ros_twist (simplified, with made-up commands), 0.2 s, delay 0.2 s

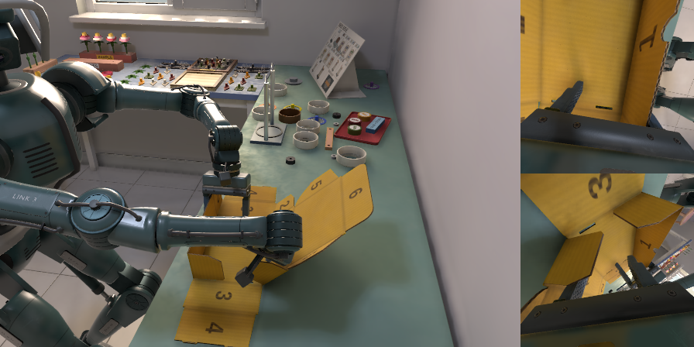R 576 -63 827, -38 58 -72, -90 -5 43, 70. L 477 87 776, 3 -27 -96, -100 1 -3, 83. Base. Camera 721 -722 1415, -16 84 -51, 98 19 0

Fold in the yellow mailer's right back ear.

right_twist: {linear: {x: 0.000, y: 0.000, z: 0.000}, angular: {x: 0.00, y: 0.00, z: 0.00}}
right_gripper: {position: 0.070}
left_twist: {linear: {x: 0.000, y: 0.000, z: 0.000}, angular: {x: 0.00, y: 0.00, z: 0.00}}
left_gripper: {position: 0.083}
cmd_vel: {linear: {x: 0.000, y: 0.000}, angular: {z: 0.00}}
